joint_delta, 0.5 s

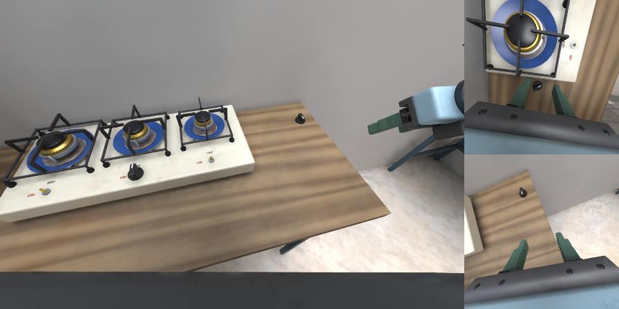R joints 123 76 -72 132 -98 87 51, 461 -324 177, 49 4 -87, 8 -100 0, 56. L joints 107 86 -62 95 -80 104 -70, 420 536 138, 1 -16 -99, -99 -15 1, 44. Torso joints 375. Base. Head 0 52. Camera 201 0 419, 62 0 -79, 0 -100 0

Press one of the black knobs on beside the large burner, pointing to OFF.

L474506495497451502269500 B500500500 E501500
